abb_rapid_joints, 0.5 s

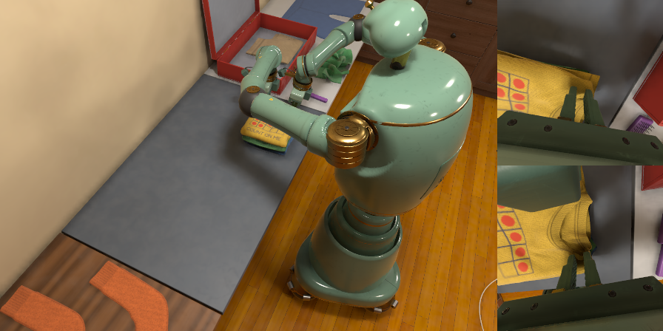R joints 90 26 -94 115 101 -100 102, 428 -54 857, 13 5 -99, 34 -94 -1, 14. L joints 92 3 -94 69 115 -100 -63, 535 -19 854, 0 0 -100, 33 -95 0, 14. Torso joints 269. Base. Camera -143 905 1862, 40 -49 -78, -76 -65 1
T_ROB_R: MoveAbsJ [89.7,25.9,-94.4,115.4,100.5,-99.9,101.7], vmax, fine, tool0;
T_ROB_R: g_MoveTo 13.9;
T_ROB_L: MoveAbsJ [92.4,3.4,-94.1,69.4,114.7,-100.0,-63.4], vmax, fine, tool0;
T_ROB_L: g_MoveTo 14.0;
Set_torso [268.9];
Set_base [0.0,0.0,0.0];

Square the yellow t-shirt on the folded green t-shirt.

T_ROB_R: MoveAbsJ [88.6,26.4,-94.9,116.0,98.8,-99.3,101.8], vmax, fine, tool0;
T_ROB_L: MoveAbsJ [91.2,2.8,-93.9,67.2,113.5,-99.4,-65.2], vmax, fine, tool0;
